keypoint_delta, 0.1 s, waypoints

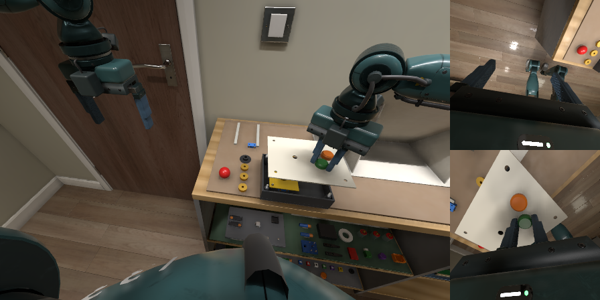R 231 305 277, 0 100 0, 73 0 -69, 26. L -226 220 324, 0 100 0, 99 0 -16, 110. Base. Camera 437, 0 69 72, 100 0 0

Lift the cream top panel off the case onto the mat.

R547496486519500482481500518 L500500500 B500500500
